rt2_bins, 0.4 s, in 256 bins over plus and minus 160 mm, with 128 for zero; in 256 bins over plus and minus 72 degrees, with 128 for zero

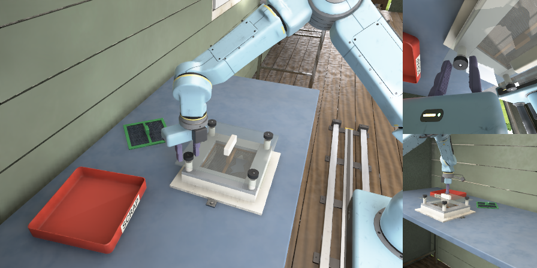R 585 -3 98, 0 0 -100, -65 -76 0, 35. Base. Camera 337 547 585, 31 -75 -58, -92 -38 0

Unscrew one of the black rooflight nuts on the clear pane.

0 123 136 128 128 128 59 130 128 128 128
